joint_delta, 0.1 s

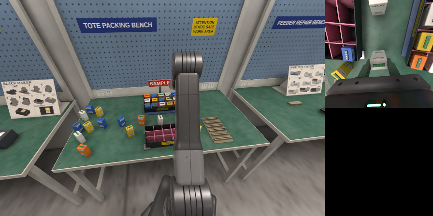R joints -23 51 70 0 59 73, 627 169 113, 0 0 -100, 77 63 0, 45. Torso joints 475. Base. Camera -88 33 727, 72 29 -64, 38 -93 0

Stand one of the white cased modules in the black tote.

R500460508499533340489 B500500500
